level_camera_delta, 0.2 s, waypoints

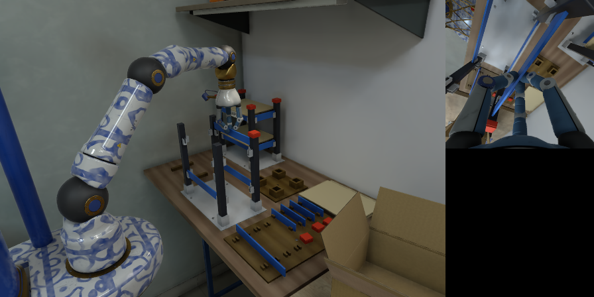R 0 385 1067, 1 100 -1, 84 0 54, 1, tips 0 -11 146, 5 4 146, -7 5 145. Base. Camera 649, -3 40 92, 100 7 0

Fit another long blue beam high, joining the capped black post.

R501509502500500500499t500513494i486490489m513491491
